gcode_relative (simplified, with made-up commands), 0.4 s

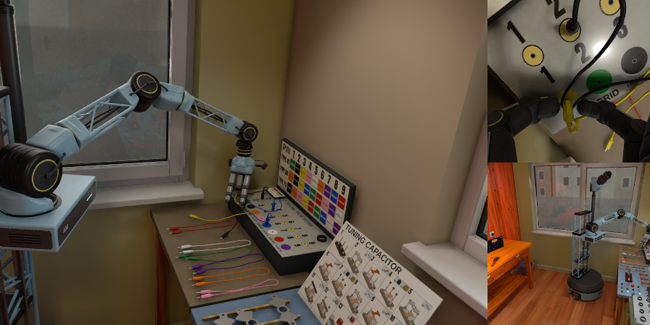R 687 567 848, 2 -8 -100, -25 -97 8, 21, tips 0 -23 158, 30 123 159, 0 21 160, -30 125 156. Base. Camera 609 -1118 1631, 4 93 -35, 100 -2 8

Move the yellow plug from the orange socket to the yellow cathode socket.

G91 G1 X-1.4 Y-0.8 Z11.5 A0.0 B0.0 C0.0 S21.5
